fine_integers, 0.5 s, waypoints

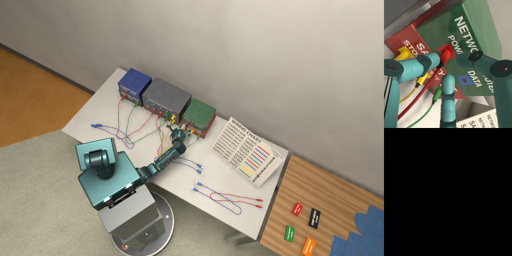R 249 -561 942, 41 -83 -37, -69 -55 47, 25, tips 0 -21 153, 18 10 152, -18 10 152. Base. Camera -364 -35 2449, 34 -33 -88, -58 -81 8
24874,-56112,94163,19969,-5967,9671,2473,0,-2093,15265,1756,1014,15240,-1802,1040,15232,0,0,0

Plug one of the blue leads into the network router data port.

23639,-53682,96499,21290,-6380,8827,2561,0,-2132,15272,1826,1023,15241,-1855,1040,15229,-3,0,-5
